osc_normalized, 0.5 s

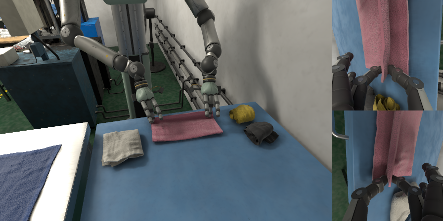R 611 41 868, 63 16 -76, 74 17 65, 0, tips 0 -7 145, 23 78 145, 0 10 148, -23 78 145. L 633 308 868, 63 -16 -76, -73 19 -65, 0, tips 0 8 145, 23 -78 145, 0 -9 147, -23 -78 145. Base. Camera 1197 2 1378, -77 14 -62, 20 98 -2

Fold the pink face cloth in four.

[0.000, -0.006, 0.020, 0.000, 0.000, 0.000, 1.00, 0.000, -0.206, 0.086, 0.000, 0.115, -0.063, 0.000, 0.255, 0.138, 0.000, 0.089, -0.051, -0.020, 0.010, 0.020, 0.000, 0.000, 0.000, 1.00, 0.000, 0.212, 0.089, 0.000, -0.104, -0.064, 0.000, -0.259, 0.141, 0.000, -0.128, -0.076, 0.000, 0.000, 0.000]
